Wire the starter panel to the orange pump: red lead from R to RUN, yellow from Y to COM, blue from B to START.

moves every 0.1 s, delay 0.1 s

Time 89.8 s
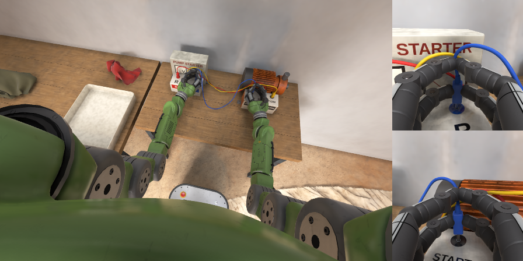C565 R574660384499494600600499501000t519497646i518506647m482511646r482489646e553642250 L499661410546498589589499454000t518503646i518493647m482489645r482511645e456640280

R500509499 L500507499499500500500m500541470
R500511499 L500507499
R500509499 L499507499
R500511499 L499509499
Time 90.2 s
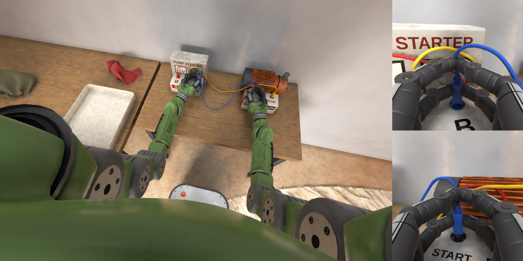C565 R574662385499494600600499501000t519497646i518506647m482511646r482489646e553642251 L499663410546498589589499454000t518503646i518493647m482489645r482511645e457640281

R500513499 L499510499
R500514499 L500512499
R500516499 L500511499
R500518499 L499513499
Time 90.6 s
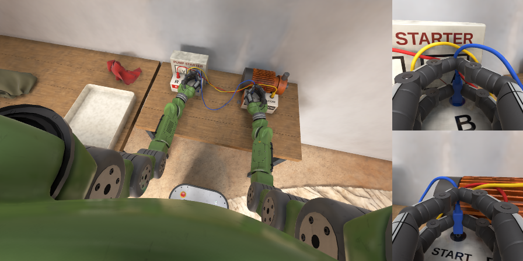C565 R574662386499493600600499501000t519497646i518506647m482511646r482489646e554642253 L499664411546497589589499454000t518503646i518493647m482489645r482511645e457639283

R500519499 L499515499
R500520499 L499516499
hold
hold
